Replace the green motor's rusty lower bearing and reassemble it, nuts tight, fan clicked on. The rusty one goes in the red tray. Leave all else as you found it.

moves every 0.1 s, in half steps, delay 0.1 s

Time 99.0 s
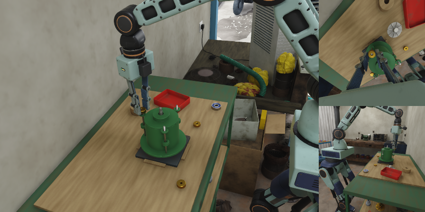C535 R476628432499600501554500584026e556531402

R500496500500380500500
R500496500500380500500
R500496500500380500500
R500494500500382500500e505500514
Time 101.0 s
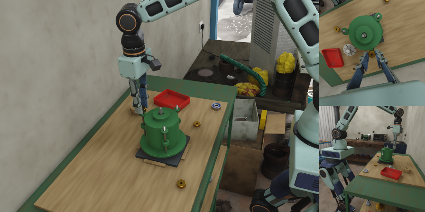C535 R476625432499600501445500416026e560531419

R494464494500562500500
R483460485500580500500
R459472465500588500500
R440492448500592500500
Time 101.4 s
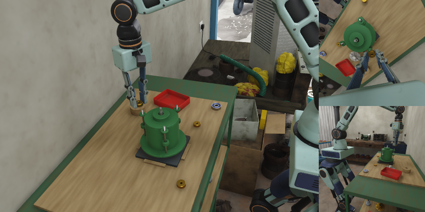C535 R470619426500600501408500462026e558532415

R440510450500590500500
R449522457500590502500
R455548463500590502500e456534467
R458574467500588502500e456538467
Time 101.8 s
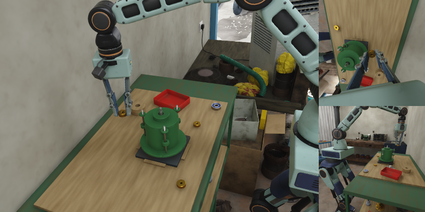C535 R459627417500600501404500528026e546540408

R460590467500590502500e456544469
R462592469500590502500e456550471
R462594469500590502500e456554469
R464592468500588502500
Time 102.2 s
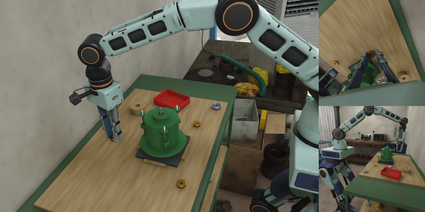C535 R451645411500600501437499578026e536551402

R470580474500570502500
R479566481500552502500
R487548491500528502500
R494534496
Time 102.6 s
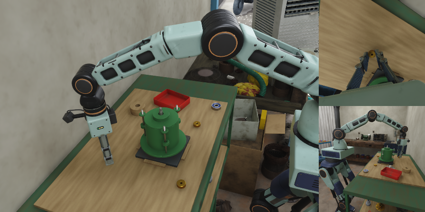C535 R446661407500600501472499596026e529561398

R498518500
R500508500
hold
hold
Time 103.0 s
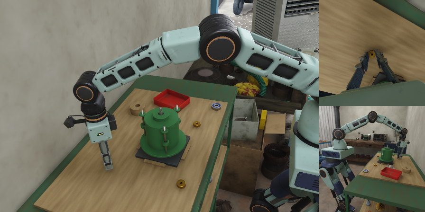C535 R446663407499600501472499596026e529562398

hold
R500500500500500500510
R500500500500500500509
hold
hold
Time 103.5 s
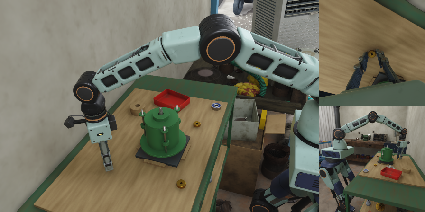C535 R446662407499600501472499596035e529562398

R500498500
R502484500
R504464502
R510436505500506500500
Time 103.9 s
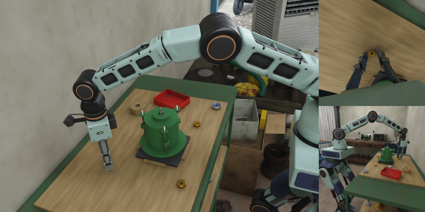C535 R447657407499600501473499596035e530560398

R519410509500514500535
R531400512498522500500
R535400514498526500500
R535400516500528498500
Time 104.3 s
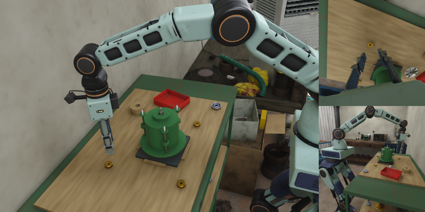C535 R452638409499600500487499599059e538548398

R537406515500530498500
R545426519500530498500
R558442524500530498500
R576464531500530498500
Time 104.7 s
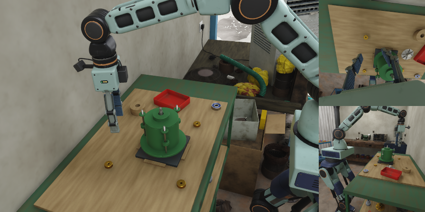C535 R462621414499600500510500600070e549537398

R591480538500528500500
R601486543500530500500
R597488541500528498500
R581500534502522498500
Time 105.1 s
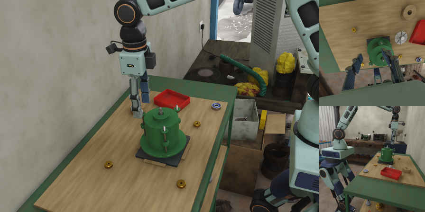C535 R485617423499600500533500594070e566524400

R562516526502516498500
R535538514500508498500
R512552505e487506493
R500552502
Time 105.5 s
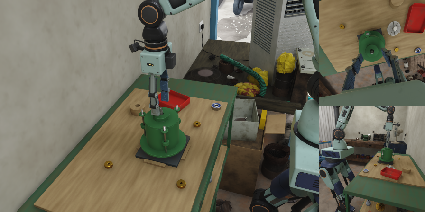C535 R492626426499600500538500592070e571522400

R498538500
R500520500
hold
hold
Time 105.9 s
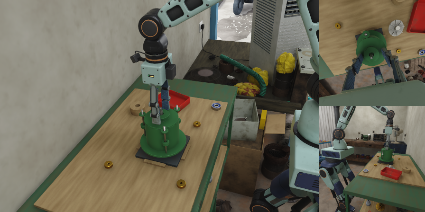C535 R492630426500600501538500592070e569523399

hold
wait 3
R498500500
R496500500500500500470
hold
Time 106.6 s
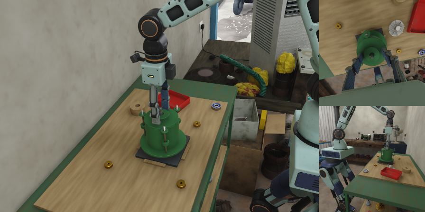C535 R491630426499600501538500592070e568523399

hold
hold
hold
hold
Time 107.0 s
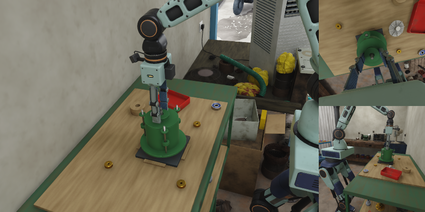C535 R491630426499600501538500592053e568524399

R500498500
R500488500
R500474500
R502450500
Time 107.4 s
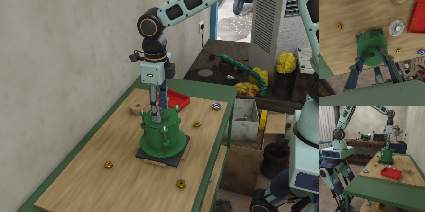C535 R491627426499600501538500592053e569523399

R500432496
R492436478
R485454457
R475478430
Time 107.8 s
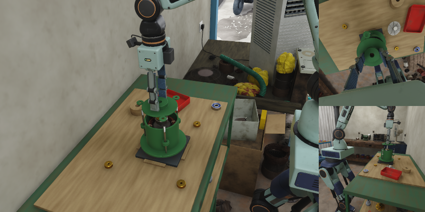C535 R490615421499600501538500592053e573521399

R470496410
R467506400
R467510398
R467516400
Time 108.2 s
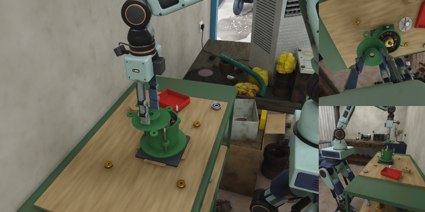C535 R482615400500600501538499592053e568524393

R470526408
R477550431
R485576455
R490594477
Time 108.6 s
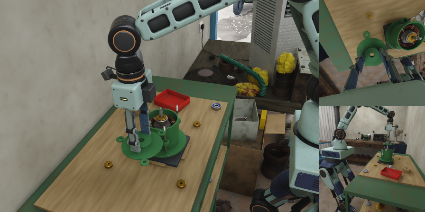C535 R477626384500600501538499592053e561529387

R495600486
R497602490e465530480
R497600490
R497586492
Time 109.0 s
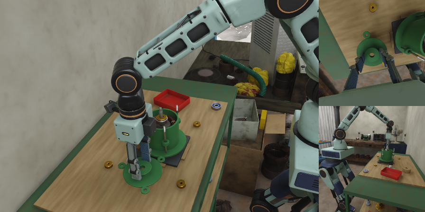C535 R476652381500600501538499592053e553535383

R498568496
R500550498500502500500
R502534498
R500516500
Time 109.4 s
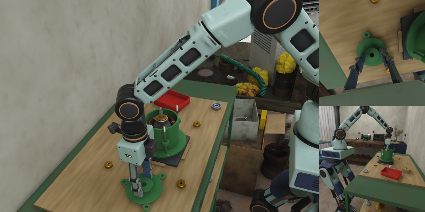C535 R476662381500600501539499592053e548540381

R500506502
R500500500
hold
hold
hold
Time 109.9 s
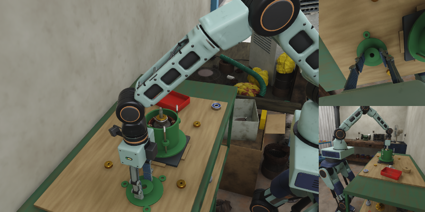C535 R476662381499600501539500592053e548540381

hold
R500500500
hold
hold
R500502500500500500517
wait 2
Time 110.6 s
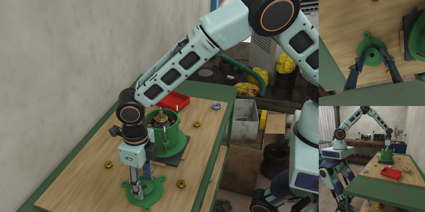C535 R476662381499600501539500592064e548540382

hold
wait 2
R500492500
R500476500
R502450506
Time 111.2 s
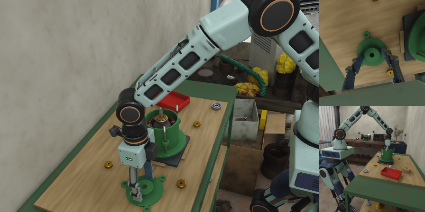C535 R476661381499600501539500592070e549539382

R505422514
R507404520
R510398525
R510398531500500498466
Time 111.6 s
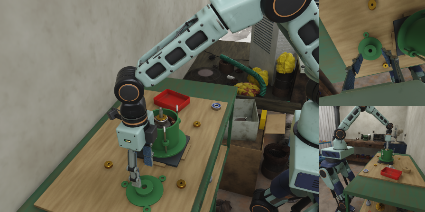C535 R477641385499600501539500592070e557532385

R510396533
R515410545
R525432566
R528454584
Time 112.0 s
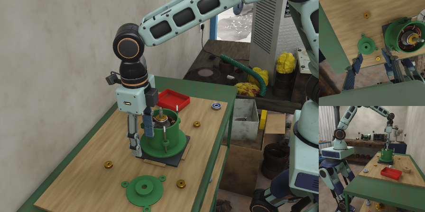C535 R480623393499600500539500592070e566525391

R531468598
R535478600
R533480598
R528494584502500500500
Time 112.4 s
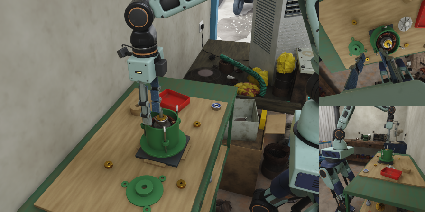C535 R488616416500600500539500592036e572522398

R520514563
R512538535
R505554514
R500556504
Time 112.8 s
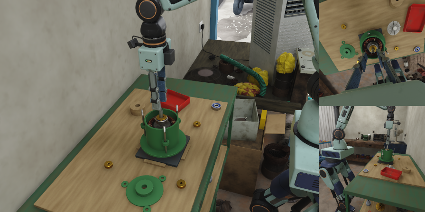C535 R492621425499600501539500592036e571522400

R498544500e481508491
R500526498
R500512498
hold
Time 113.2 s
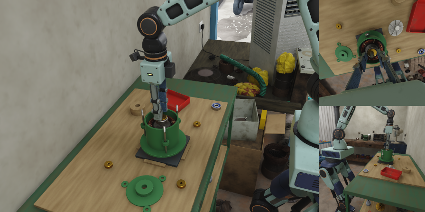C535 R492629425500600501539499592036e569523399

hold
hold
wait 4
R502500502500500500464
hold
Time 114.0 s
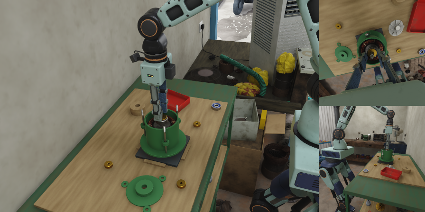C535 R492629425500600501539499592034e569523399

hold
hold
hold
hold
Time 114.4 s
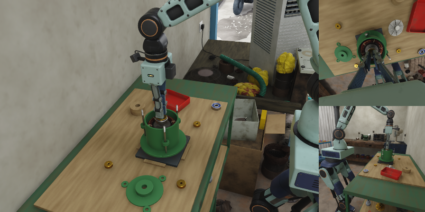C535 R492629426500600501539499592011e569523399

R500498500
R500488500
R500474502
R500444502
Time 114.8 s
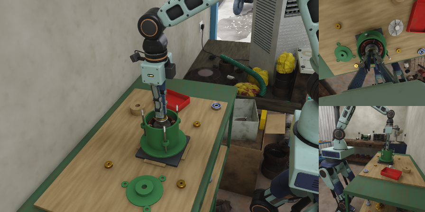C535 R492628426500600501539499592011e569523399

R500420500
R500396500
R500388500
R498392504
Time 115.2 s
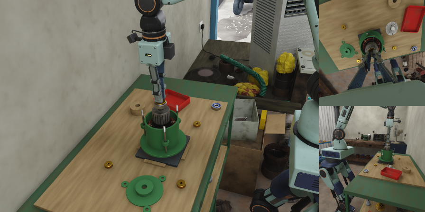C535 R492605426500600501539499592011e575521400

R493408511
R476438532
R460468557
R447488576
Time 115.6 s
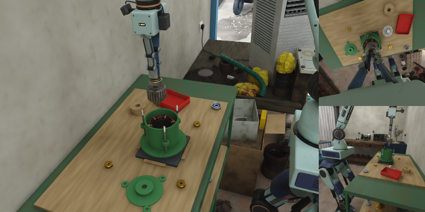C535 R485594435500600500539499592011e570523402

R442496582
R442508584
R442522582
R449544572
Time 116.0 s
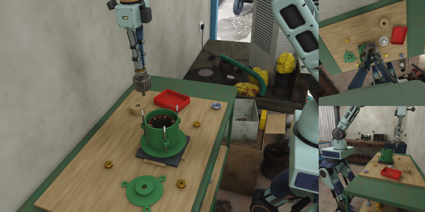C535 R473599453500600500539500592011e553534412

R456564559
R462574553
R461576551500500502500
R467570546
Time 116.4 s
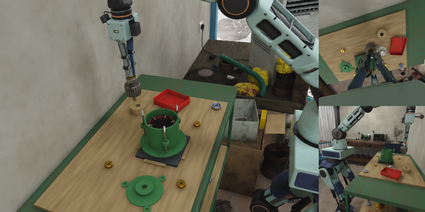C535 R466614464500600500539500592011e543546420

R473562538
R482544525
R491526511
R498508502
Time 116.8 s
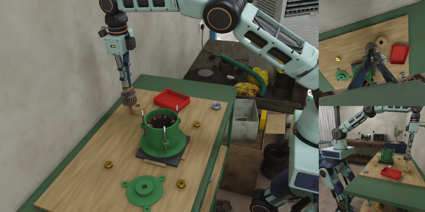C535 R461626470500600501539500592011e538554425

R502498500
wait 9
R502492498
hold
hold
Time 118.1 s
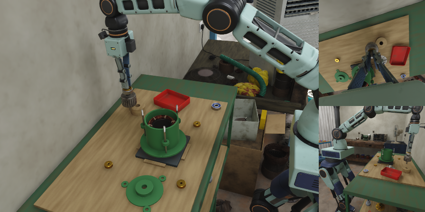C535 R461626470500600501539500592011e538554425

R502492500
hold
R502492502
R507494510
R513496521
R523496541
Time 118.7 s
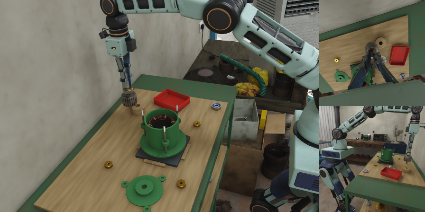C535 R463626473500600501539500592011e538554426

R526494554
R523494548
R516496531
R507506510
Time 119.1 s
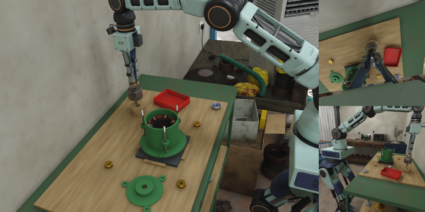C535 R467627482500600500539500592011e540554431

R502518502
R502528500e493506490
R502528500e491506493
R502522498
